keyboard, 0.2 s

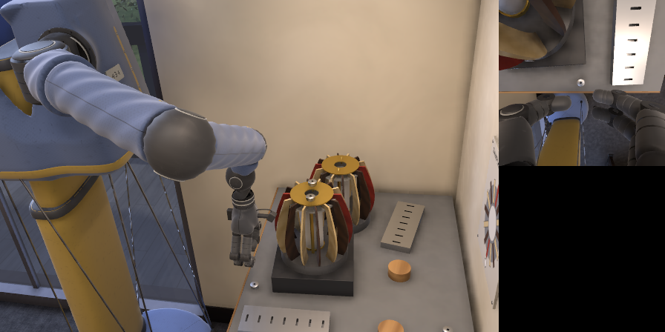R -92 945 1114, -1 100 -1, -30 -1 -96, 32, tips 0 -28 159, 15 26 160, -15 27 160. Base. Camera 1071, -5 51 86, 100 10 0

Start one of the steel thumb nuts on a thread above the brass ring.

> d1 f45 s1 x1
